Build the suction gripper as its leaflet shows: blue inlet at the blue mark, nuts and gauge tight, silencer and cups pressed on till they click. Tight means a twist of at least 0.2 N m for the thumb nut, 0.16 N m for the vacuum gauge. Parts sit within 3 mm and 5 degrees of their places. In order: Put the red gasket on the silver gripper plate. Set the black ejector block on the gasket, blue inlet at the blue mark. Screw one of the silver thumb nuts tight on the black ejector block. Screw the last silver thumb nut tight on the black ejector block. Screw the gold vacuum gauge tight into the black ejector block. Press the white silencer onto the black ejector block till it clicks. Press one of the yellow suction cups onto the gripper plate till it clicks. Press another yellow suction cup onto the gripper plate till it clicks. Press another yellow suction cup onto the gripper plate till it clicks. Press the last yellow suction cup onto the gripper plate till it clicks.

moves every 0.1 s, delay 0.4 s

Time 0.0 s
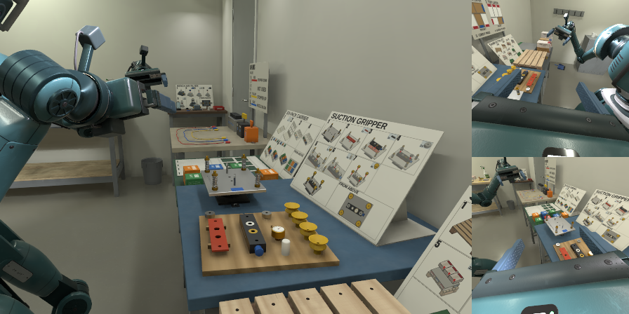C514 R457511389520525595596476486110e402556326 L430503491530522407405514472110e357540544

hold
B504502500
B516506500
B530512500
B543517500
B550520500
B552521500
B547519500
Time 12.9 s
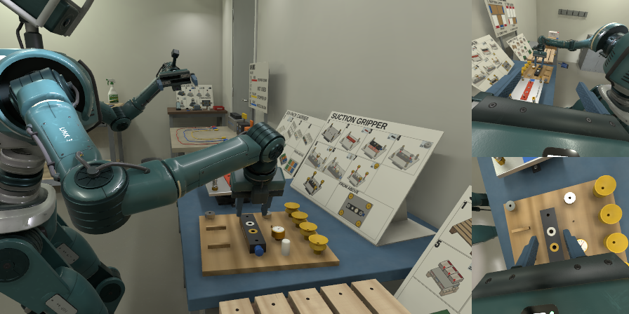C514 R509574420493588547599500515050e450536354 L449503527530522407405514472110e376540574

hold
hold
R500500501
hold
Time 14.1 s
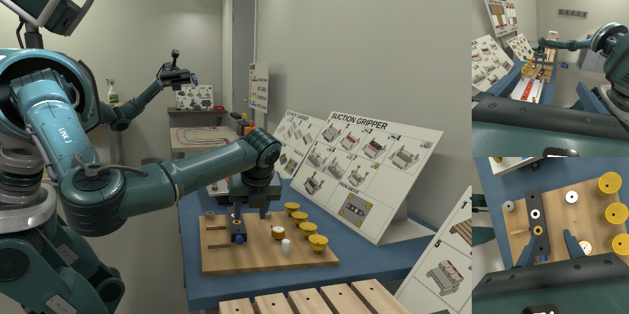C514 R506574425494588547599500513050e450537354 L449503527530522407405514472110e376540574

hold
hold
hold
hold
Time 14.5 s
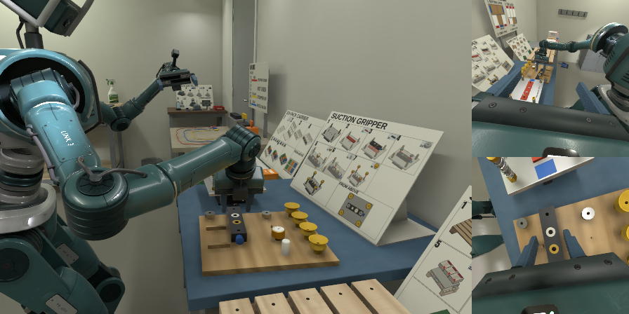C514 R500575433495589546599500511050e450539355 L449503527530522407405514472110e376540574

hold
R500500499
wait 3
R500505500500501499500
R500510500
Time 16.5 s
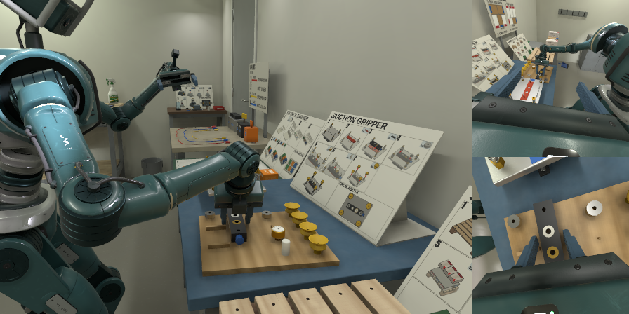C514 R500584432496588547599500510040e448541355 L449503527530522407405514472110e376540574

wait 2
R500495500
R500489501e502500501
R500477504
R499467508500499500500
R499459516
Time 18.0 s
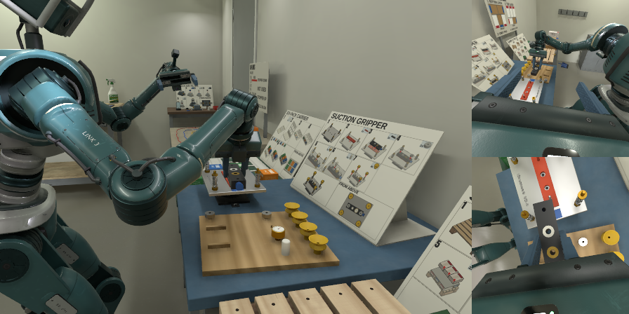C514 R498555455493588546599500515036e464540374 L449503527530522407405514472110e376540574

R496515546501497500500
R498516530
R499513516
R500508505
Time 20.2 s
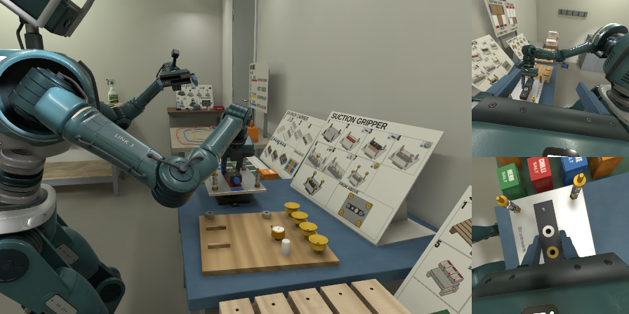C514 R495569489490588546597499523036e468547400 L450503527530522407405514472110e376540574

hold
R500502500
hold
hold
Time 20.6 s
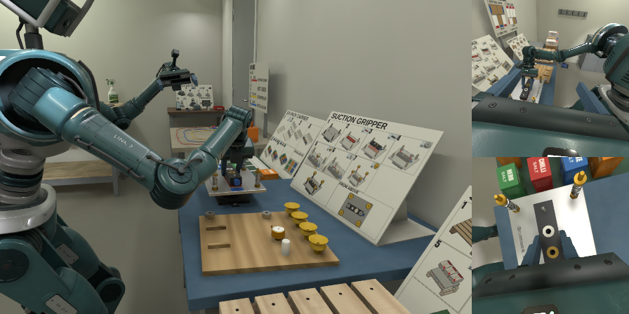C514 R495569489490587547597499523036e468547400 L449503527530522407405514472110e376540574

hold
R500496500
R500492500
R500485500
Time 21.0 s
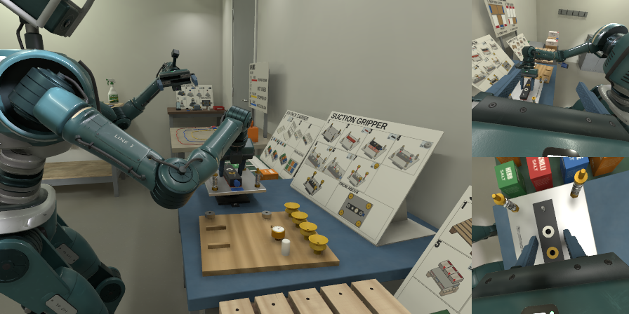C514 R495570489490588546597499523051e468547401 L449503527530522407405514472110e376540574

R500479498
R498473493498496500500
R496471485496490499500e508486502
R492470472492480497500e511477493
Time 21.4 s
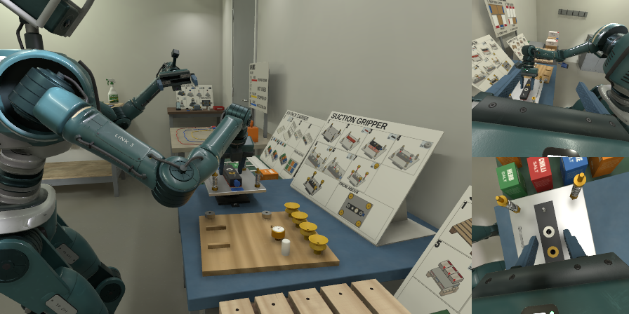C514 R495565489490588546597499523051e469546401 L449503527530522407405514472110e376540574

R488473460489471495487e514463480
R486480448487464492500e513453467
R484489441486460489500e506454458
R483501439487459488500e498459454
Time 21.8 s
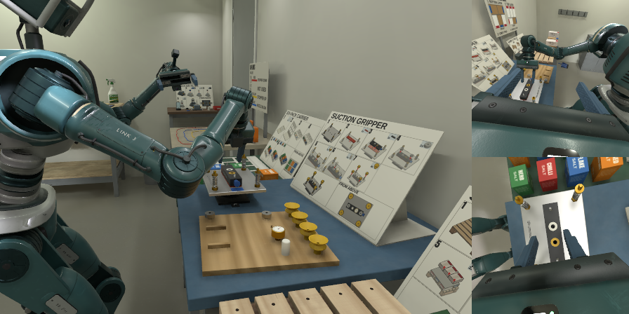C514 R493555482486591538593499537051e473539400 L449503527530522407405514472110e376540574

R484512442489461488500e490473454
R486524453492467489500e486490462
R489533465494475491500e485503470
R493537477497484495500
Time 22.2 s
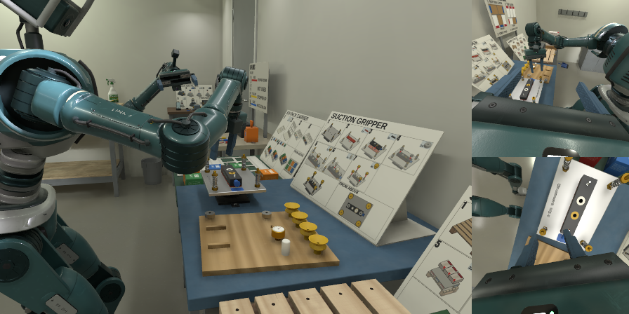C514 R487550459488599512559498581045e476521384 L449503527530522407405514472110e376540574

R497536488499492498500
R498533495499497499500
R499529499
R500521500
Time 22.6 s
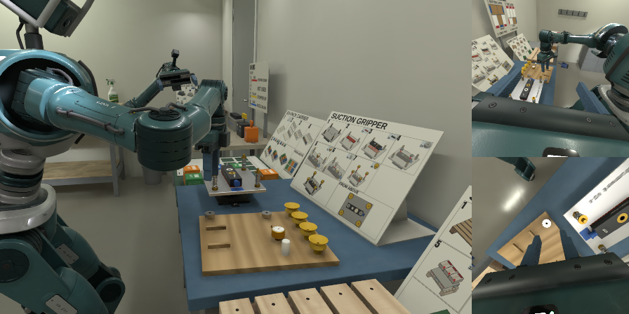C514 R483562443499600501524500597038e470520370 L449503527530522407405514472110e376540574

R500513500
hold
R500501501
R500500500
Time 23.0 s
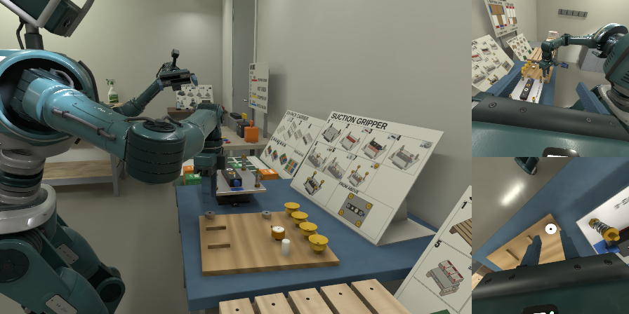C514 R483574442500600500522500598038e468523368 L449503527530522407405514472110e376540574

hold
R500501500
R500504500
R500509500
R500515500
R500518501
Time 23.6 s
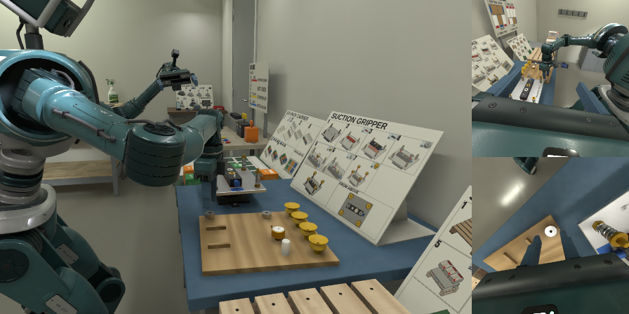C514 R483576442500600500522500598038e468524368 L449503527530522407405514472110e376540574

R500514500
R500509500
hold
hold
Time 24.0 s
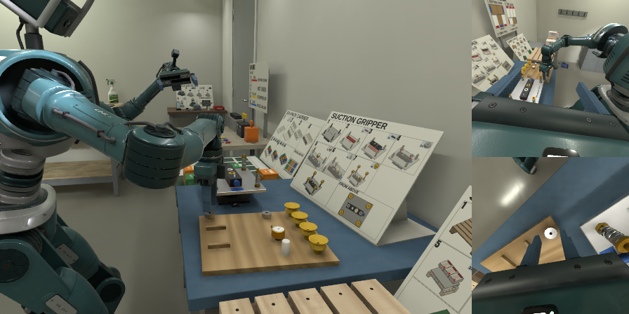C514 R483581442500600500522500598038e467526369 L449503527530522407405514472110e376540574

R500500500500500500483
hold
hold
hold
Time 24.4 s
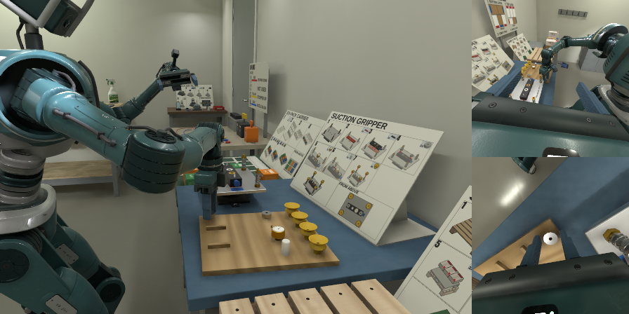C514 R483584442500600500522500598038e467527369 L449503527530522407405514472110e376540574

hold
hold
R500500500500500500493
R500500500500500500504
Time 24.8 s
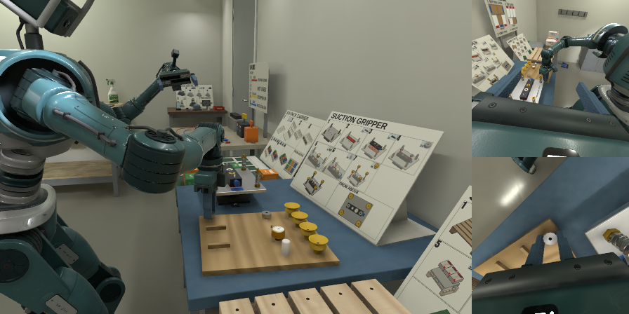C514 R483584442500600500522500598025e467527369 L449503527530522407405514472110e376540574

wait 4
R500496500
R500491500
R501484500
R501477501
R500471502500499500500
R501467505500497500500
R502462511500493500500
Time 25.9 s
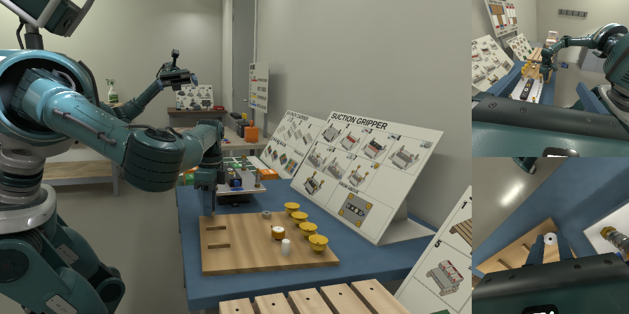C514 R483580442500600500522500598025e467526368 L449503527530522407405514472110e376540574

R503458518500488501500
R505457529500481501500e518484529
R508459539500474500500e521475538
R509466548500468500500e521468548
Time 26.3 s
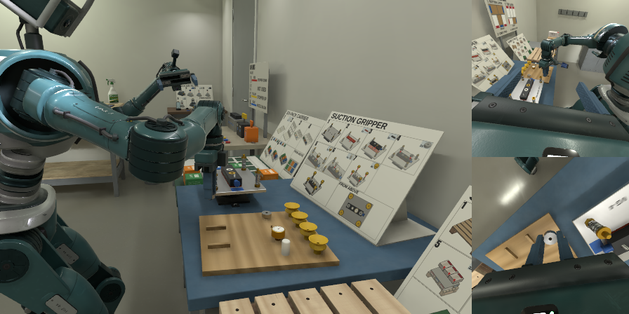C514 R483566444500600500517500599025e470522371 L449503527530522407405514472110e376540574

R510475555501464500500e517470553
R511485559501462500500e512477555 Le499500500
R511494560501460500500e507485557
R510506558501461500500e501498555
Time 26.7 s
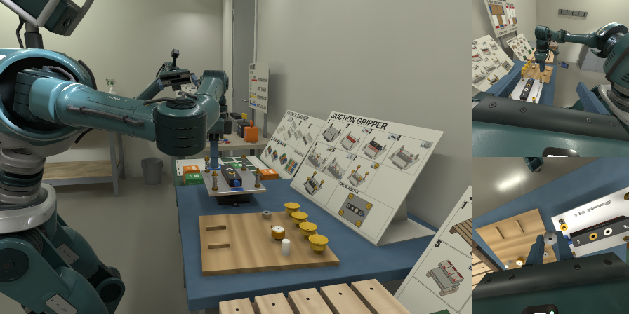C514 R486549460500600499480500598025e478512387 L449503527530522407405514472110e376540574

R510517556501463499500e497504553
R508527546501470499500
R506531534501477499500
R504527519501486500500
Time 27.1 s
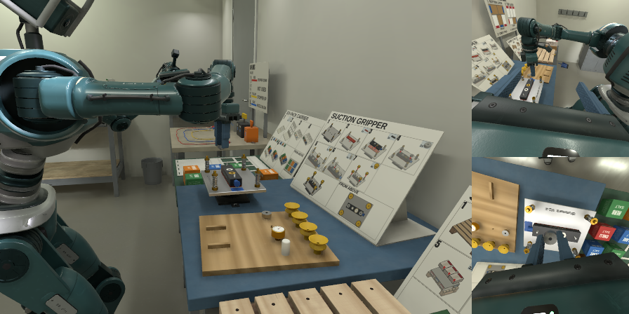C514 R490546485499600499430500571025e481505412 L449503527530522407405514472110e376540574

R502519509501493500500
R501510503
hold
hold
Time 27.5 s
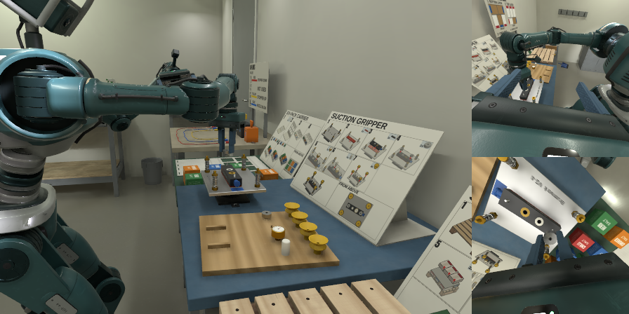C514 R492557500500600499410500543025e478509427 L449503527530522407405514472110e376540574

R500502499
R500504500500500499500
R499506500
R499507500
R500509500
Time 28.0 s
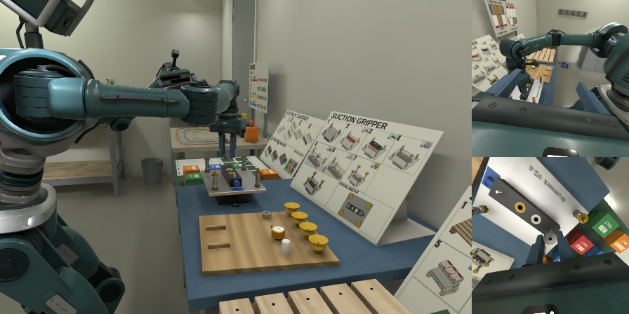C514 R492559501500600500409500541025e478510427 L449503527530522407405514472110e376540574

R500509500
R500506500
R500503500500504499500
R500503500500525500500
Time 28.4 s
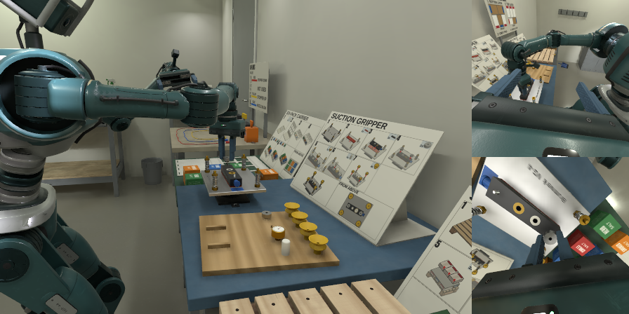C514 R492562501501600500409501541025e478512427 L449503527530522407405514472110e376540574

R500503500500547500500
R500503500499558500500
R500503500500561500500
R500503500500562500500
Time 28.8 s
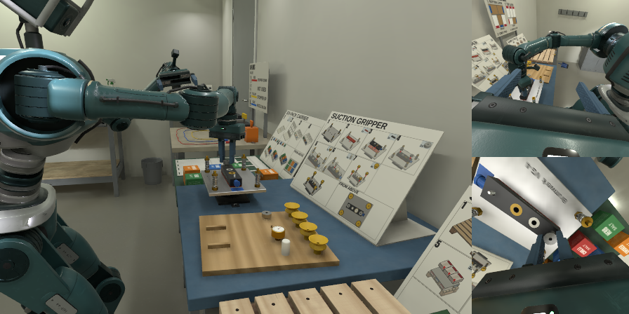C514 R492564501501600500411501546024e478512427 L449503527530522407405514472110e376540574

R500503500500561500500
R500503500500561500500
R501503500500561500500
R500503500499561500500
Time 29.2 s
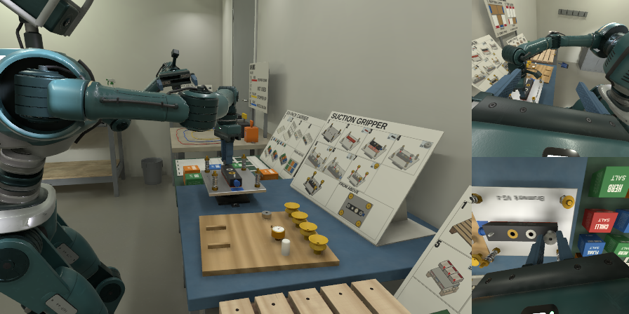C514 R492564501501600500475500597024e478513428 L449503527530522407405514472110e376540574

R500503500499561500500
R500503500500561500500e499509500
R500503500500561500500
R500503500500561500500
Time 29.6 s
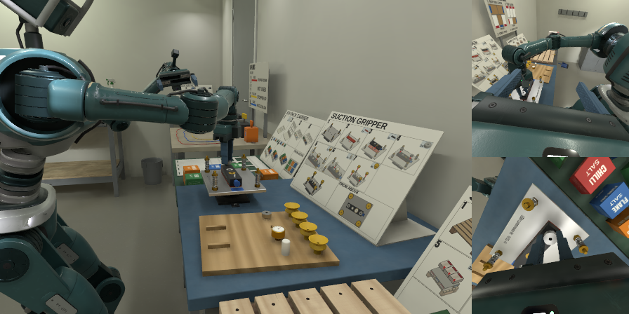C514 R492564501500600500559500580024e478515428 L449503527530522407405514472110e375540574

R500503500500561500500
R500503500499561500500
R500503500499561500500
R500503500500561500500
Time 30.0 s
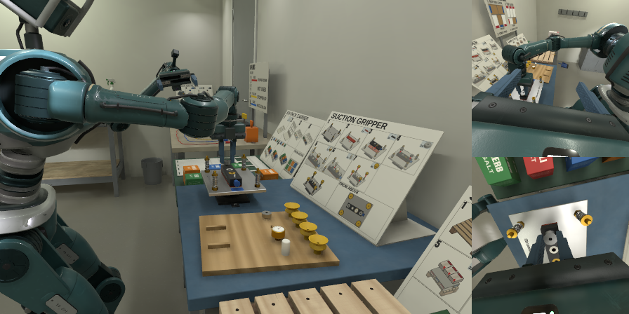C514 R492564501500600501600500505024e477517428 L449503527530522407405514472110e376540574

R500503500500561500500
R500503500500561500500
R500503500499561500500e497510502
R500503500499561500500
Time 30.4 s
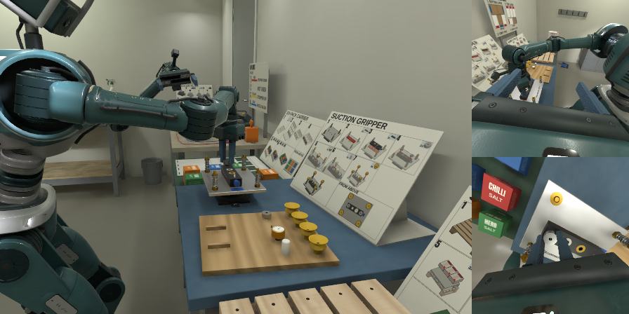C514 R492564501500600501566500425024e477519428 L449503527530522407405514472110e376540574

R500503500500561500500
R500503500500561500500
R500503500499561500500
R500503500499561500500
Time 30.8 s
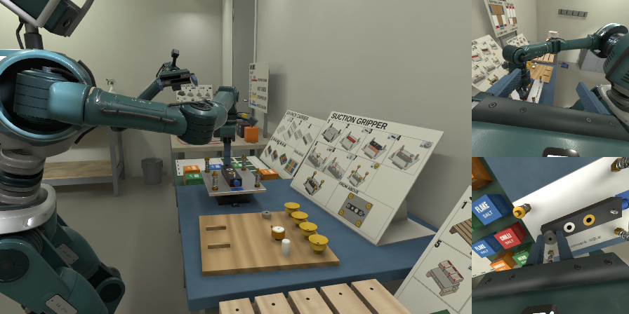C514 R492564501501600501484501401024e476522428 L449503527530522407405514472110e376540574

R500503500500558500500
R500503500500537500500
hold
hold
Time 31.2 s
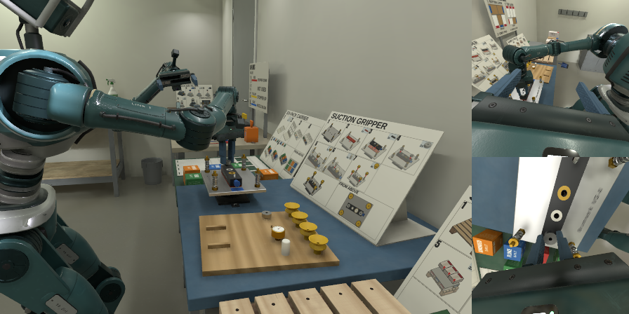C514 R492564501501600501413501450024e475525429 L449503527530522407405514472110e376540574

hold
R500503500499501500515
R500503500499501500510
R500502500500500500500
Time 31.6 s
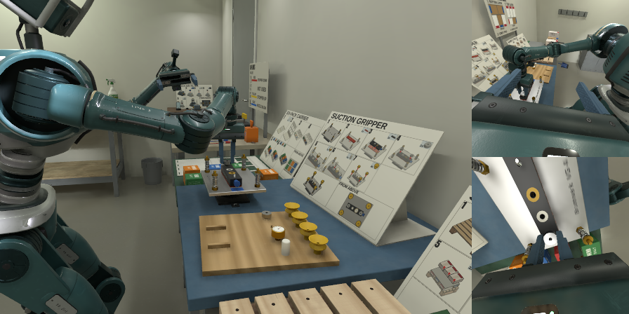C514 R492564501501600501400501491024e475526429 L449503527530522407405514472110e376540574

hold
R500499500500487500500
R500500500500465500500
R500499500500449500500
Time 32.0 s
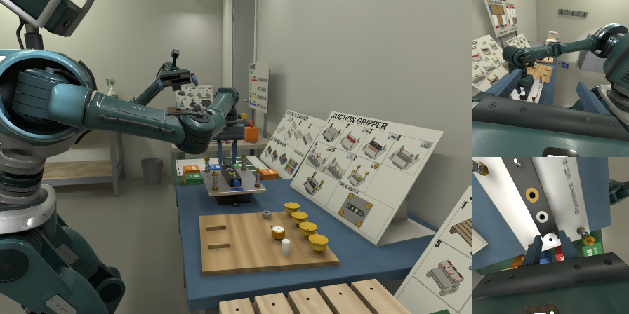C514 R492565501501600500400501492034e475526430 L450503527530522407405514472110e376540574

R500499500500443500500
R500500500500443500500
R500500500500443501500
R500499500500443501500
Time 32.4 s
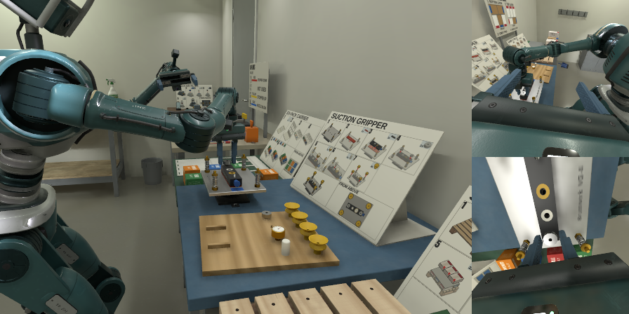C514 R492565501501600500413501451034e475525429 L449503527530522407405514472110e376540574

R500500500500442500500
R500500500501443500500
R500500500501443500500
R500500500500443500500
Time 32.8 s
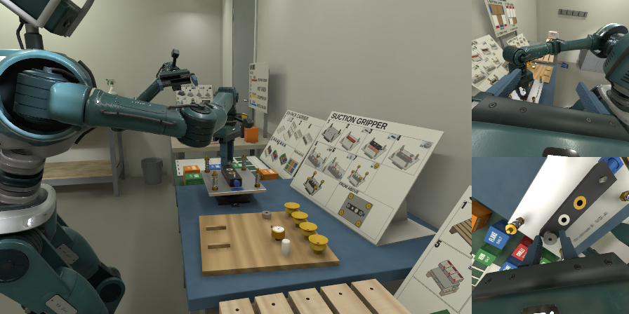C514 R492564501501600500479500402034e476521428 L449503527530522407405514472110e376540574

R500500500500443500500
R500500500500443501500e500498501
R501500500500443500500
R500500500500442500500
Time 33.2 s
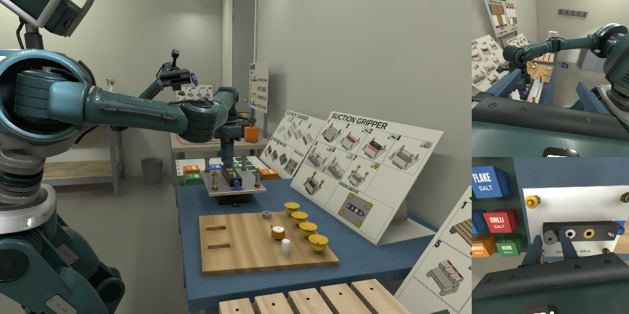C514 R492565501501600501560500420034e477519427 L449503527530522407405514472110e376540574

R500500500500443500500
R500500500500443501500
R500500500500443500500
R500500500500443500500
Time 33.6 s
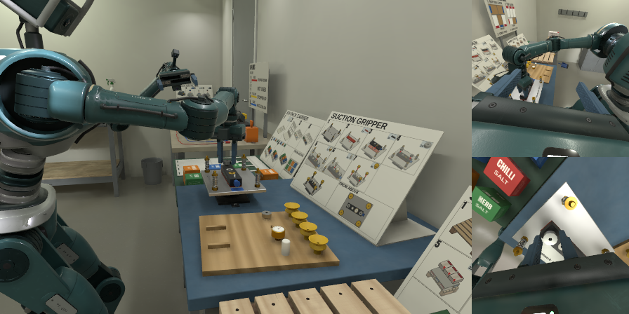C514 R492564501500600500600500492034e477517428 L449503527530522407405514472110e376540574

R500500500500442500500
R500500500500443501500
R500500500500443501500
R500500500500443500500
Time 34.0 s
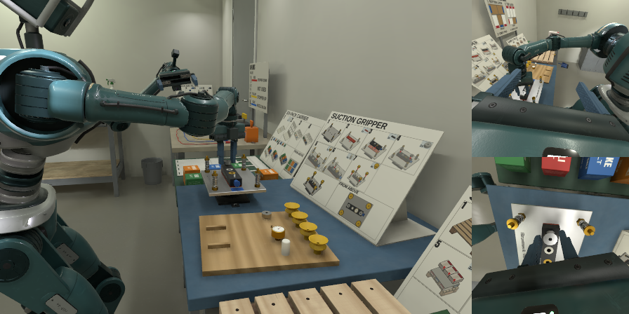C514 R492565501501600500573500569034e478515428 L449503527530522407405514472110e376540574

R500500500500442500500
R500500500500442500500
R501500500500443500500
R500500500500456500486
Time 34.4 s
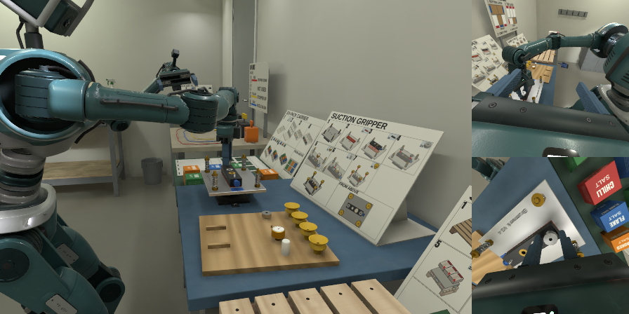C514 R492565501501600500497500600034e478514428 L449503527530522407405514472110e376540574

R500500500500478500500
hold
hold
R500500500500513500500
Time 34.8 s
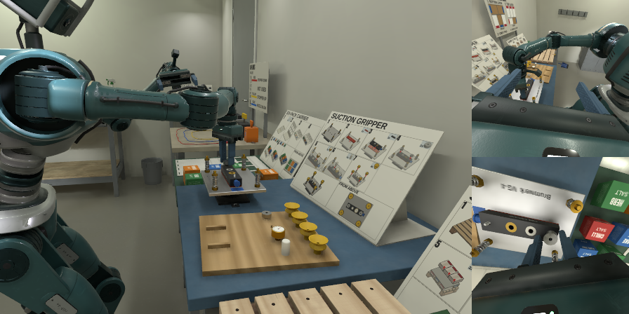C514 R492565501501600500428501569028e478512427 L449503527530522407405514472110e376540574

R500500500500535500494
R500500500500551500500
R500500500500556500500
R500500500500557500500e499507500
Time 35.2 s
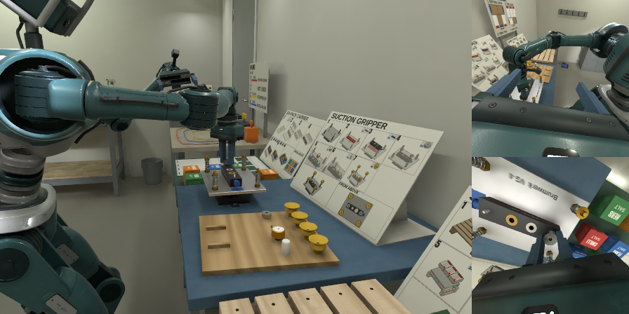C514 R492565501501600500428501570025e478512427 L449503527530522407405514472110e376540574

R500500500500558500500
R500500500500558500500
R500500500500557500500
R500500500500558500500
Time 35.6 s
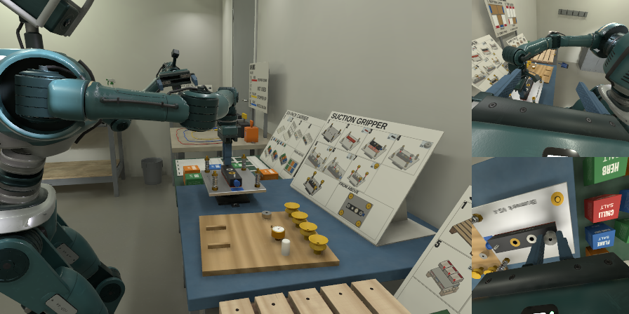C514 R492565501501600500499500600024e478514428 L449503527530522407405514472110e376540574

R500500500500557500500
R500500500500557500500
R500500500499558500500
R500500500499557500500
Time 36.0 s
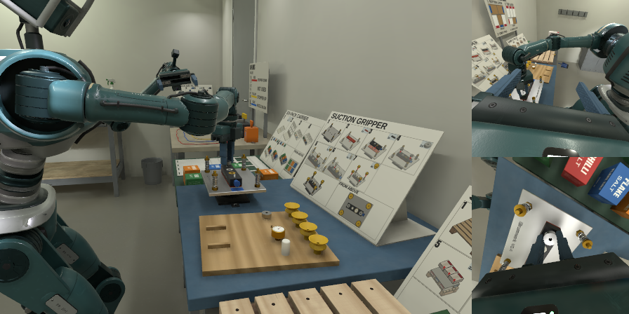C514 R492565501500600500575500567024e478516428 L449503527530522407405514472110e376540574

R500500500500558499500
R500500500500557499500
R500500500500557500500
R500500500500558500500e498509501
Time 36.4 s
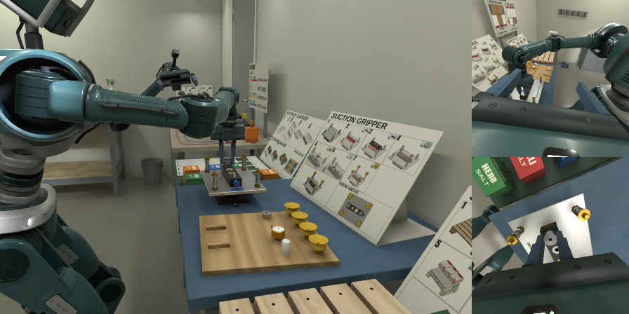C514 R492565501500600500599500488024e477517428 L449503527530522407405514472110e376540574

R500500500499557500500
R500500500499557500500
R500500500500557500500
R500500500499557499500
